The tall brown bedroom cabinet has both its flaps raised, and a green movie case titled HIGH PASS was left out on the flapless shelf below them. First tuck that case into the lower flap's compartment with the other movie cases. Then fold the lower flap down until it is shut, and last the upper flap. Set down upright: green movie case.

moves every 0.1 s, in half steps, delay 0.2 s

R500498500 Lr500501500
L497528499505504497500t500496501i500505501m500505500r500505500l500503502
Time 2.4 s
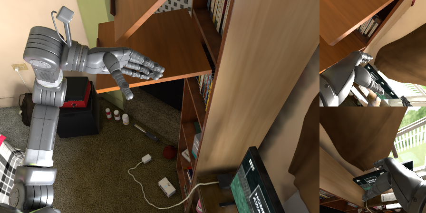C549 R532639271520545587598498478096t515488623i521606624m504606625r487607622l472604602e521664176 L487597351574536444446483418096t515512623i521394624m504394625r487393622l472396602e407642387

L494572501514508496500r500505500
L490606502520510495500t500496501i500505501m500505500r500505500l500503502
L488618503522510494500t500494500i500505500m500505500r500505500l500504502
L487620501522512496500t500497500i500501500m500501500r500505500l500504502e433580526
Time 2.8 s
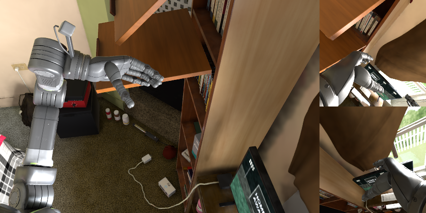C549 R532639271520545587598498478096t515488623i521606624m504606625r487607622l472604602e521664176 L486606350573537443443489419095t515508624i521399625m504398625r488398622l472398604e405647390

L488618499522510496500t500490502i500504501m500502500r500503500e429574517
L488616499523508498500t500499500i500501500m500502500l500499500e426564507
L489616501526506499500t500492501i500504500l501500500
L489616509527504501500t500487500i500507500m500504500
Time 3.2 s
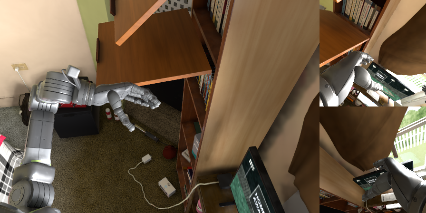C549 R532639271520545587598498478096t515488623i521606624m504606625r487607622l472604602e521664176 L484630351571543445437503422084t515501625i521403626m504401625r488403622l472402606e392663395

L490614518527504501500t500503499i500498499m500501500
L494608529528502503500i500497500
L497606541529500506500
L499600551531498510500i500499500
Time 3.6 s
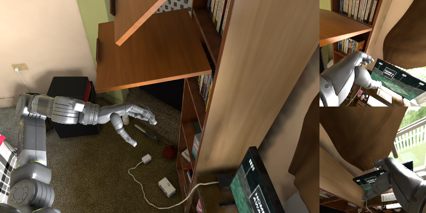C549 R532639271520545587598498478096t515488623i521606624m504606625r487607622l472604602e521664176 L481653353570553451435518426076t515496625i521406626m504404625r488403622l473402606e377674395

L506594561530496513500
L512588569532496512500
L521580579533494514500
L528572584531494514500
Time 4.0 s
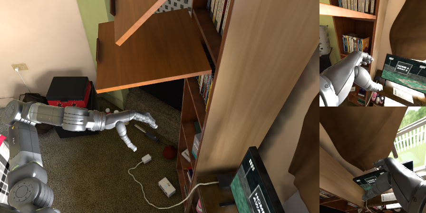C549 R532639271520545587598498478096t515488623i521606624m504606625r487607622l472604602e521664176 L481674364566566465435529430084t515503624i521404626m504404625r488403622l473402606e366679391

L536564587531494514500
L540562592531496514500
L543556593531496514500
L543552594530494513500
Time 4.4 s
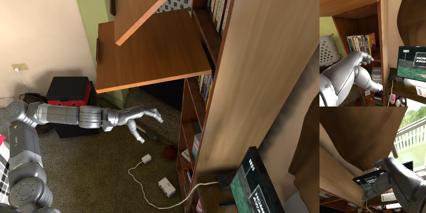C549 R532639271520545587598498478096t515488623i521606624m504606625r487607622l472604602e521664176 L487689382560578483434537435084t515503624i521404625m504404625r488403622l473402606e366681391

L543552593529494511500e542506516
L543552594528494507500e539506513
L541552594528494505500e541506512
L540558592527494501500
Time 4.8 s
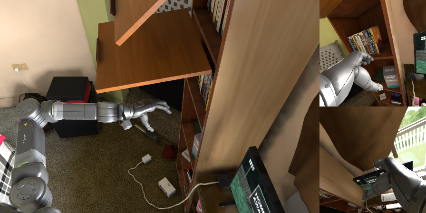C549 R532639271520545587598498478096t515488623i521606624m504606625r487607622l472604602e521664176 L495700401554584501432544441084t515503624i521404625m504404625r488403622l473402606e374683394

L538558593527494496500
L535560592527496492500
L530562590529500487500
L524558581527504483500
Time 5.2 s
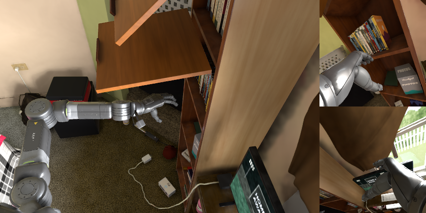C549 R532639271520545587598498478096t515488623i521606624m504606625r487607622l472604602e521664176 L503712421553583518434554448084t515503624i521404625m504404625r488403622l473402606e381685396

L518554569524508480500
L514546555519512480500
L507538539516512482500
L503528530514510483500
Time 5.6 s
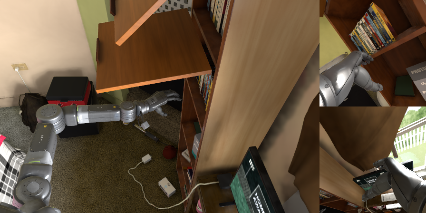C549 R532639272520545587598498478096t515488623i521606624m504606625r487607622l472604602e521664176 L508723437563572530439569462084t515503624i521404625m504404625r488403622l473402606e387694396

L500524524513508485500
L499526527513508485500
L495528531514510483500
L489536534515512480500
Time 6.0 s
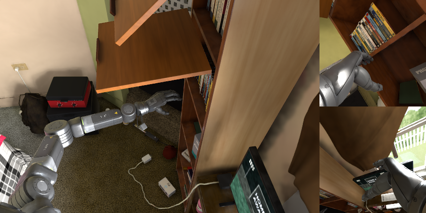C549 R532639272520545587598498478096t515488623i521606624m504606625r487607622l472604602e521664176 L510730443572562530444578473084t515503624i521404625m504404625r488403622l473402606e390713392

L490530527511510482500
L496514511
hold
L499492498
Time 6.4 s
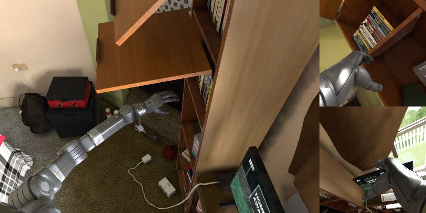C549 R532639272520545587598498478096t515488623i521606624m504606625r487607622l472604602e521664176 L508736449581551529452586483084t515503624i521404625m504404625r488403622l473402606e401733380

hold
hold
hold
L501494497
hold
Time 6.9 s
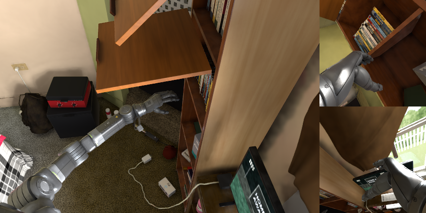C549 R532639271520545587598498478096t515488623i521606624m504606625r487607622l472604602e521664176 L508736449581550529453586483084t515503624i521404625m504404625r488403622l473402606e402734380

L501494497
hold
hold
hold
R499500498
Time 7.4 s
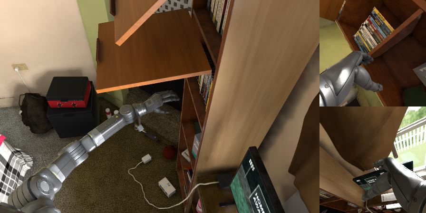C549 R532639271520545587598498478096t515488623i521606624m504606625r487607622l472604602e521664176 L509735449581550529453586483084t515503624i521404625m504404625r488403622l473402606e402734380

R499504498 L499504498
R499514498e508520507 L499512498e500514500
R502524499e512534512 L499524498e497524503
R502536499e514546516 L502536499e493534508
R502542499e512550512 L500544500e493538510
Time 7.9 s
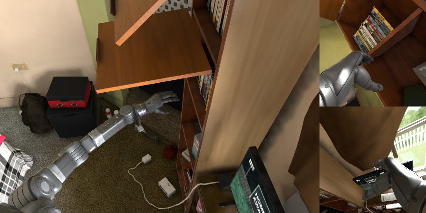C549 R532641271520545587598498478096t515488623i521606624m504606625r487607622l472604602e521665176 L508737449581550529453587483084t515503624i521404625m504404625r488403622l473402606e402735380

R500552500e511554510 L500552500e494544507
R500556500e512556508 L500556500e497546503
R502550499e510552508 L501550497e498546505
R502544499e510548508 L499544498e494544507
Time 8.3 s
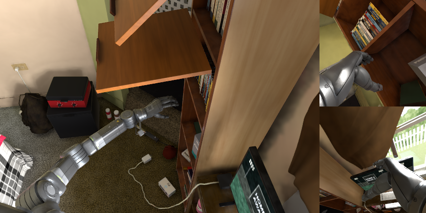C549 R533651272520545587598498478096t515488623i521606624m504606625r487607622l472604602e524676178 L509747449581550529453586483084t515503624i521404625m504404625r488403622l473402606e401742381

R501542497e511546510 L499542498e493544508
R499546498499500503500e513548509 L500546500498500501500e494544507
R502544499e514546511 L502542499e494544507
R502542499e514546511 L500542500e494544507
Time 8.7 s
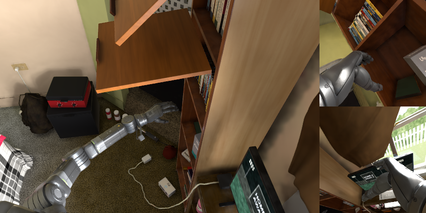C549 R533661272520545587598498478096t515488623i521606624m504606625r487607622l472604602e526686180 L509757449581550529453586483084t515503624i521404625m504404625r488403622l473402606e400752382

R500542500e514548511 L499542498e493544508
R500542500e514546511 L499542498e493544508
R500544500e516548510 L499544498e494546507
R501544497e517548512 L500544500e494546507
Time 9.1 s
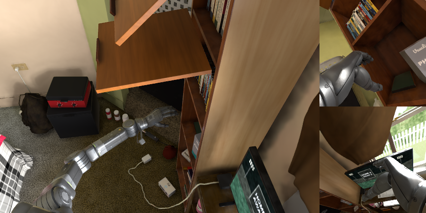C549 R533670272520546587598499478096t515488623i521606624m504606625r487607622l472604602e529696182 L509766449581551529452586482084t515503624i521404625m504404625r488403622l473402606e399761383

R501544497e517548512 L500542500e494546507
R499544498e517548512 L499544498501500502500e494546507
R499542498e517544514 L499542498e493544508
R499540498e517544514 L499540498e493544510
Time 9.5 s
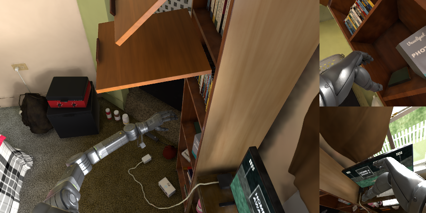C549 R534679272520546587598499478096t515488623i521606624m504606625r487607622l472604602e532705184 L509776449581551529452586482084t515503624i521404625m504404625r488403622l473402606e398770385

R499540498e518544516 L500538500e493544510
R499542498e518544516 L499540498e494546507
R499540498e519542518 L499538498e493544508
R498542496e519542518 L499538498e493544510
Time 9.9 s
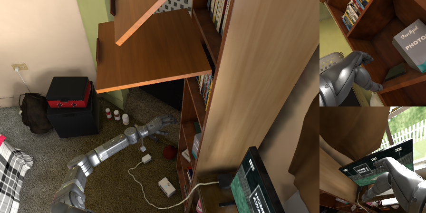C549 R534687272520546587598499478096t515488623i521606624m504606625r487607622l472604602e535714187 L509785449581552529452586483084t515503624i521404625m504404625r488403622l473402606e396778387

R496540495e519542518 L499538498e493544510
R496540495e520542519 L498540496e493546508
R494532496e522536523 L498530496501500497500e492542510
R494524496501500497500e521530528 L499518498e490534516
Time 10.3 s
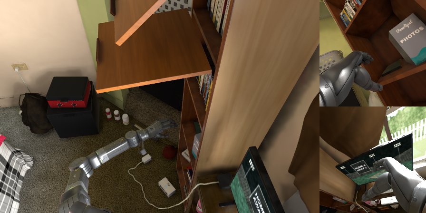C549 R533696272520546587598499478096t515488623i521606624m504606625r487607622l472604602e539722190 L509793449581552529451586483084t515503624i521404625m504404625r488403622l473402606e395787388

R494512496e514518520 L497508499e492520512
R494502496 L497498499e494508507
Le500498500
R497500495 L498498496
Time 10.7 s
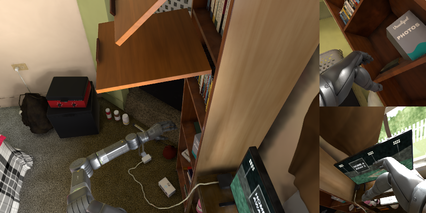C549 R533701272520546587598498478096t515488623i521606624m504606625r487607622l472604602e543728195 L509797449581551529452586483084t515503624i521404625m504404625r488403622l473402606e393794391

hold
hold
hold
R499500498 L521532503502500499500
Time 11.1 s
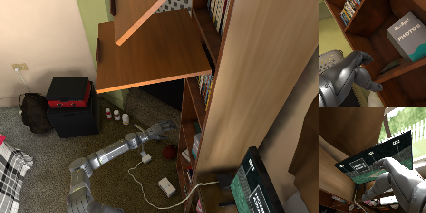C549 R532700271520545587598498478096t515488623i521606624m504606625r487607622l472604602e543728195 L509796449581550529453586483084t515503624i521404625m504404625r488403622l473402606e392794391

L544560509
L567572511
L577552513
L585534512
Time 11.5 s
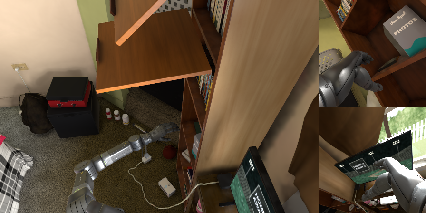C549 R532700271520545587598498478096t515488623i521606624m504606625r487607622l472604602e543728195 L514804450582550529453587483084t515503624i521404625m504404625r488403622l473402606e398798390

L591522511
L591514511
L582512511
L563512508
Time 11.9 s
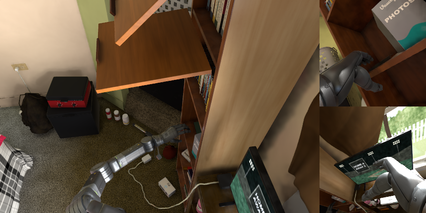C549 R532700271520545587598498478096t515488623i521606624m504606625r487607622l472604602e543728195 L532811453582550529453587483084t515503624i521404625m504404625r488403622l473402606e417802390

L544516504
L522518501
L509518500
L500512500
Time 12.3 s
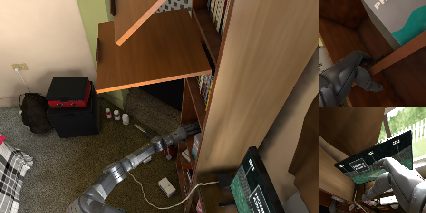C549 R532700271520545587598498478096t515488623i521606624m504606625r487607622l472604602e543728195 L544815454582550529453587484084t515503624i521404625m504404625r488403622l473402606e434800389

hold
hold
Li500503500
Lm500503500
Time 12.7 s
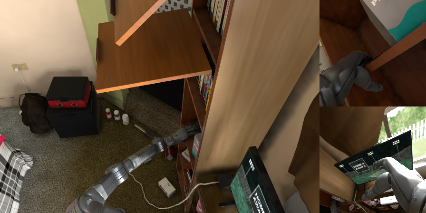C549 R532700271520545587598498478096t515488623i521606624m504606625r487607622l472604602e543728195 L545816454582549530453587484086t515503624i521402625m504402625r488403622l473402606e437800388

L488504497
L467506491i500504501m500504501
L445506486
L430506482i500505501
L429506484i500506501m500506500
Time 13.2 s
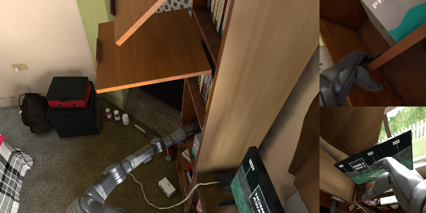C549 R533701271520545587598498478096t515488623i521606624m504606625r487607622l472604602e543728195 L541816453582549530453587484087t515503624i521401625m504401625r488402621l473402606e434802388

L436506485
L453506489i500507501m500507500r500501500
L472506493498500501500
L492498497i500507502
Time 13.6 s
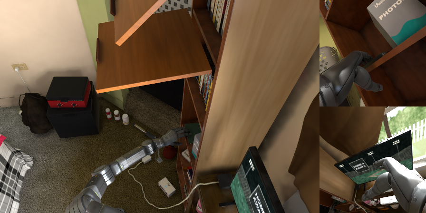C549 R532700271520545587598498478096t515488623i521606624m504606625r487607622l472604602e543728195 L529816450582549530454587484086t515503624i521402625m504402625r488403621l473402606e419805387

L506484499m500507500
L529476502
L559478508
L579486510i500499499m500498500
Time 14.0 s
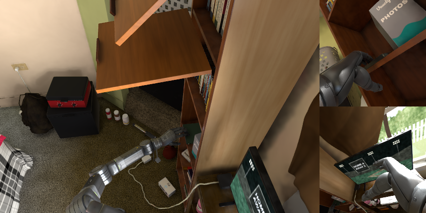C549 R532701271520545587598498478096t515488623i521606624m504606625r487607622l472604602e543728195 L528815450582549530453587483081t515503624i521407626m504407625r488403621l473402606e416805387

L584500510i500496499m500496500
L562512507m500496500
L529524502i500497499m500497500
L502524499
